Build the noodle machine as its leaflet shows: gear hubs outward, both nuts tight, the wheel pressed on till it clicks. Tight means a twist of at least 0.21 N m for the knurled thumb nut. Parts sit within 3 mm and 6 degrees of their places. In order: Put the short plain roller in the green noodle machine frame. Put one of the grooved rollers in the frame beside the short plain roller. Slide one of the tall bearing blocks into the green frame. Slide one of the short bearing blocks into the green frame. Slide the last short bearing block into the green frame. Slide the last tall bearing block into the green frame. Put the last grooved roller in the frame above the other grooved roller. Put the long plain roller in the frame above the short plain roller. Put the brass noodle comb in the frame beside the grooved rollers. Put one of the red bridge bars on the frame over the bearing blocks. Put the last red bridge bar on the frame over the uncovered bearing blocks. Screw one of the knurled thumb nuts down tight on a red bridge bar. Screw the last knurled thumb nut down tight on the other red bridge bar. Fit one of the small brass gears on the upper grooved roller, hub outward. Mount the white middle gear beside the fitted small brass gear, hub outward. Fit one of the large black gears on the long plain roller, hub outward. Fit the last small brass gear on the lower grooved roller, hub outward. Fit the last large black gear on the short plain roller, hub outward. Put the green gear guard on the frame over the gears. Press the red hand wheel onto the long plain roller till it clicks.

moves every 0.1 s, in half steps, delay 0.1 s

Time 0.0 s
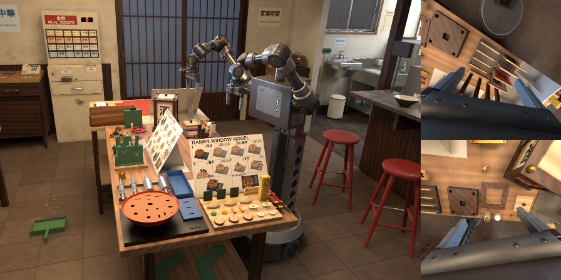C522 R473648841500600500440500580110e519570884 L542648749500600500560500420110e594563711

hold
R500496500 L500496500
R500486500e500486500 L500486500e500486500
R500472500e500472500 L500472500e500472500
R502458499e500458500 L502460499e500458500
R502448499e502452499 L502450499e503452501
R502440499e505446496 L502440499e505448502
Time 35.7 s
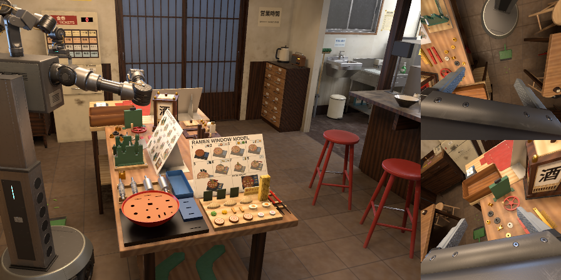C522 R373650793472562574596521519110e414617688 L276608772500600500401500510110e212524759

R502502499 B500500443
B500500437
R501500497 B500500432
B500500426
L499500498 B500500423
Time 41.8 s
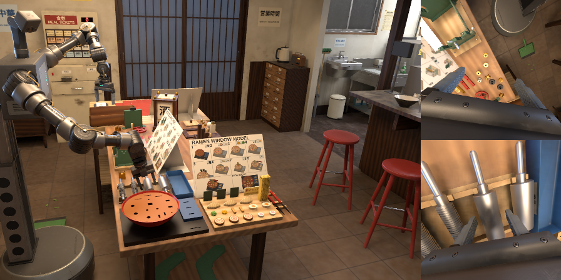C522 R429726633524597508592474529063e367643589 L342654762500600500408500539110e312553806

hold
R497500499500500500460
R499500498500500500460
R499500498500500500460
R500500500500500500460
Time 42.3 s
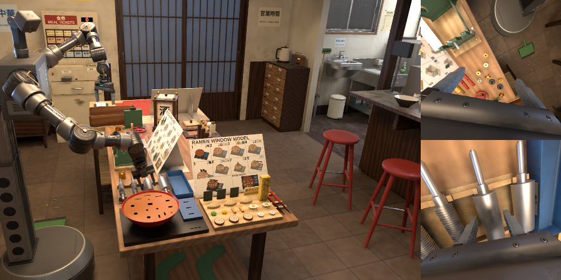C522 R429726633524597508592474529044e367643589 L342654762500600500408500539110e312553806

R501500502500500500460
R500500500500500500490
R500500500500500500490
R500500500500500500490
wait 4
R499478503
R499456503
R502430504501500497500
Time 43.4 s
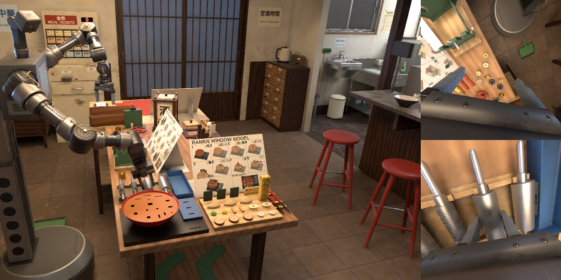C522 R429725634524597508592475529043e367643589 L342654762499600500408500539110e312553806

R496416506500500496500
R483408527503500492500
R470408553504500488500e507474486
R462412585506500482500e519462499
R458418608507500480500e536444518
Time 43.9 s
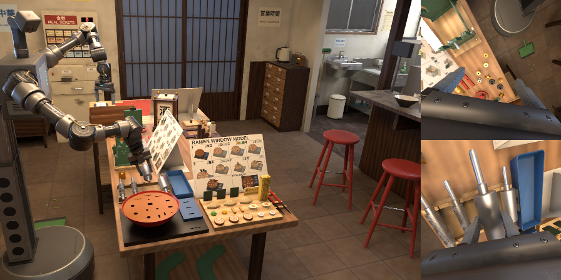C522 R425705642532594509590467529043e369636585 L342654762499600500408499539110e312553806

R456424624509498479500e545434542
R459426632508498477500e553426565
R465430634508498477500e553422586
R467434635508500477500e549426607
R466438637508500477500e542422628
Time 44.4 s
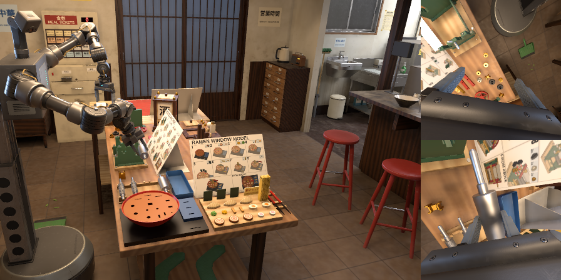C522 R417690670546587515583451527043e379623597 L342654762499600500408499539110e312553806

R464444638508498477500e530422641
R460454638509498475500e518422653
R453466637509498475500e499434665
R443486630507500475500e481474668
R437504624508500477500e466512657
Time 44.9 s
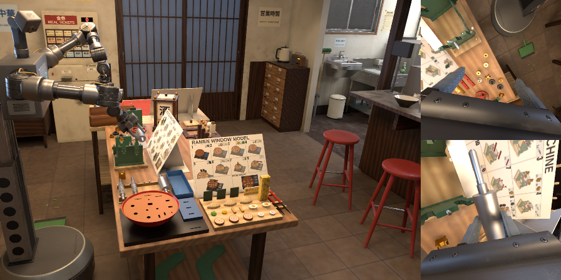C522 R408681703562575521572434523043e385606631 L342654762499600500408499539110e312553806

R434530603507500480500e457544632
R442546578506498484500e453552602
R457566544504500488500e465562562
R477574518e474556530
R490584502501500497500e483552507
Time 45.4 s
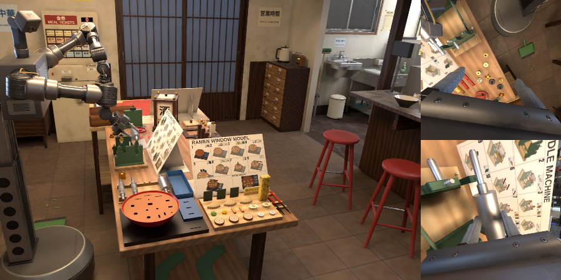C522 R395691723572565524562424520043e376614660 L342654763500600500408500539110e312553806

R497584497e487542501
R498570494
R498550496
R498524496
hold
